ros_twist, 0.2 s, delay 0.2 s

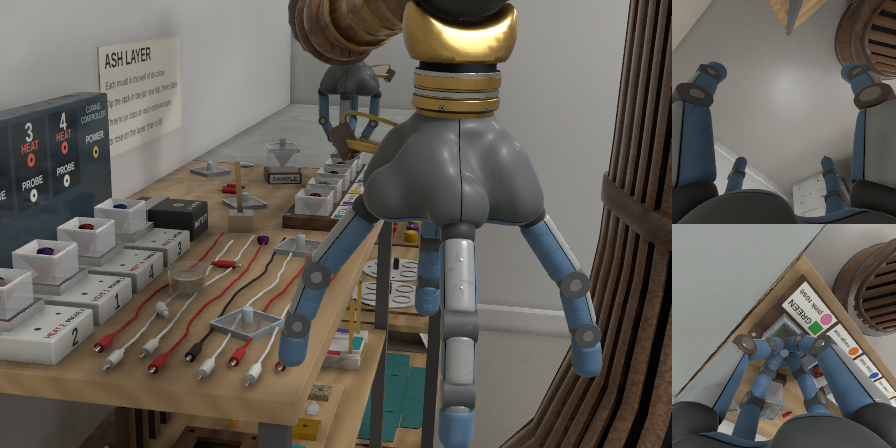R 416 -549 76, 0 0 -100, 14 99 0, 10, tips 0 -14 179, 15 0 179, 0 15 179, -14 0 179. L 336 653 139, 0 0 -100, 0 -100 0, 195, tips 0 110 179, 110 0 179, 0 -110 179, -110 0 179. Camera 407 1224 399, 2 -96 -27, -100 -2 3

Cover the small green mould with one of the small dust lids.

right_twist: {linear: {x: -0.003, y: 0.000, z: 0.001}, angular: {x: 0.00, y: 0.00, z: 0.00}}
right_gripper: {position: 0.015}
right_thumb: {thumb_x: 0.000, thumb_y: -0.010, thumb_z: -0.003}
right_index: {index_x: 0.009, index_y: 0.000, index_z: -0.002}
right_middle: {middle_x: 0.000, middle_y: 0.010, middle_z: -0.002}
right_ring: {ring_x: -0.010, ring_y: 0.000, ring_z: -0.002}
left_twist: {linear: {x: -0.003, y: -0.001, z: 0.002}, angular: {x: 0.00, y: 0.00, z: 0.00}}
left_gripper: {position: 0.195}
left_thumb: {thumb_x: 0.000, thumb_y: 0.000, thumb_z: 0.000}
left_index: {index_x: 0.000, index_y: 0.000, index_z: 0.000}
left_middle: {middle_x: 0.000, middle_y: 0.000, middle_z: 0.000}
left_ring: {ring_x: 0.000, ring_y: 0.000, ring_z: 0.000}
